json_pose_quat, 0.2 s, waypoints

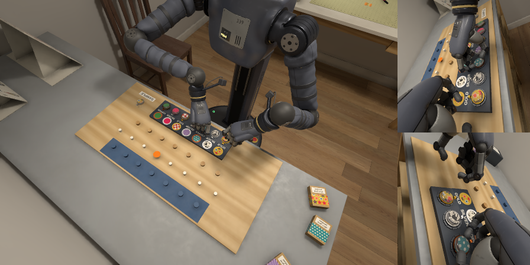R 397 105 843, 0 0 -100, 60 80 0, 14, tips 17 27 107, 17 66 108, 7 45 63, -10 42 56, -22 42 51. L 375 252 887, 0 -1 -100, -61 79 -1, 24, tips 16 -20 106, 16 -74 107, 6 -44 74, -10 -40 66, -22 -39 59. Base. Camera 785 421 1582, -41 -36 -84, -67 74 1
{"right": {"position": [0.397, 0.105, 0.843], "rotation": [0.001, -0.316, -0.949, 0.000], "gripper": 0.014, "thumb": [0.017, 0.027, 0.107], "index": [0.017, 0.066, 0.108], "middle": [0.007, 0.045, 0.063], "ring": [-0.010, 0.042, 0.056], "little": [-0.022, 0.042, 0.051]}, "left": {"position": [0.375, 0.252, 0.887], "rotation": [0.000, 0.322, -0.947, 0.003], "gripper": 0.024, "thumb": [0.016, -0.020, 0.106], "index": [0.016, -0.074, 0.107], "middle": [0.006, -0.044, 0.074], "ring": [-0.010, -0.040, 0.066], "little": [-0.022, -0.039, 0.059]}, "base": [0.000, 0.000, 0.000]}

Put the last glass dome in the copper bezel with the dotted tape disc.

{"right": {"rotation": [0.000, -0.319, -0.948, 0.000], "gripper": 0.017, "thumb": [0.017, 0.024, 0.107], "index": [0.017, 0.068, 0.108], "little": [-0.021, 0.041, 0.053]}, "left": {"rotation": [0.000, 0.328, -0.945, 0.002], "gripper": 0.025, "index": [0.016, -0.074, 0.108], "little": [-0.021, -0.040, 0.058]}}
